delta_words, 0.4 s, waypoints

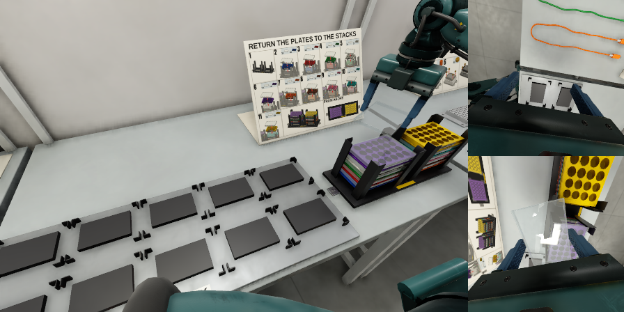R 361 282 452, 0 100 0, 66 0 -75, 85. L -495 275 30, 0 100 -2, -31 2 95, 104. Base. Head -18 43. Camera 439, 0 68 73, 100 0 0

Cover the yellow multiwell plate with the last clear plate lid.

R right 98 down 4 near 6 cw 14 close 9 L right 0
